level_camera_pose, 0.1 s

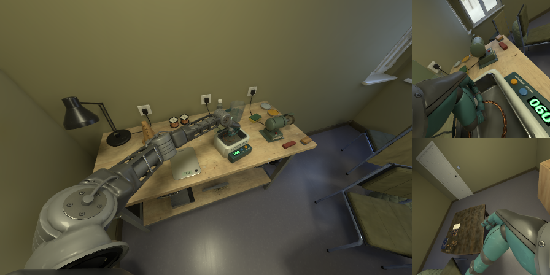R 444 236 -338, 75 50 42, 26 37 -89, 96, tips 15 -12 123, 21 106 124, 4 106 125, -13 107 122. L 177 655 635, 0 100 1, -82 1 -58, 0, tips 18 -38 106, 19 -52 108, 7 -45 63, -10 -43 56. Base. Head 57 47. Camera 761, 0 73 69, 100 0 0
R611559166575550542526537411096t500500500i500500500m500500500r500500500 L544664409500600501418501442000t500500500i500500500m500500500r500500500 B500500500 E500500

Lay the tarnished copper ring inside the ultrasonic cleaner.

R611559165 L544670409500600500418501443000t503485491i503515488 E499500
